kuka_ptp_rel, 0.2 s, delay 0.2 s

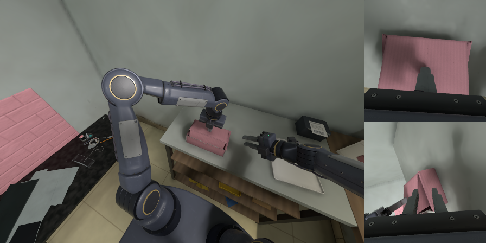R joints 17 17 14 117 51 34 -21, 470 -106 117, 38 71 -59, -28 -52 -81, 28. L joints 0 31 36 98 -44 66 52, 464 75 116, 16 0 -99, 0 -100 0, 0. Torso joints 387. Base. Camera 43 34 619, 60 29 -75, 43 -90 0

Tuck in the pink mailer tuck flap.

R: PTP_REL {A1 -13.54, A2 -1.91, A3 -9.60, A4 -1.12, A5 -26.25, A6 -0.43, A7 23.59}
L: PTP_REL {A1 0.04, A2 0.26, A3 -0.45, A4 1.28, A5 -0.59, A6 -1.37, A7 0.80}
